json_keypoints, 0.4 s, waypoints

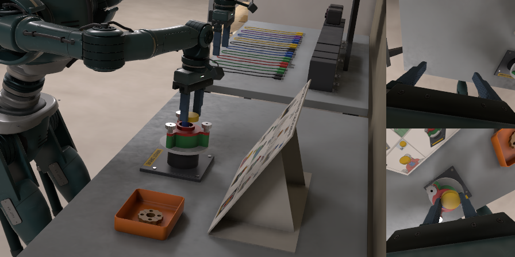R 467 -66 984, -1 0 -100, -36 -93 0, 43. L 440 352 1062, 0 0 -100, 0 -100 0, 110. Base. Camera 841 -1533 1540, -22 90 -37, 96 27 8
{"right": {"points": [468.4, -66.0, 1103.8, 478.7, -36.7, 983.7, 456.0, -95.4, 983.9]}, "left": {"points": [440.1, 351.9, 1181.6, 440.3, 286.9, 1061.6, 440.1, 416.9, 1061.6]}, "base": [0.0, 0.0, 0.000]}

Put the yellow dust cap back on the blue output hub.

{"right": {"points": [450.1, -34.9, 1101.1, 449.0, -7.9, 981.0, 449.6, -62.4, 981.1]}, "left": {"points": [440.3, 351.6, 1181.9, 440.5, 286.6, 1061.9, 440.3, 416.6, 1061.9]}, "base": [-0.2, 0.0, 0.000]}
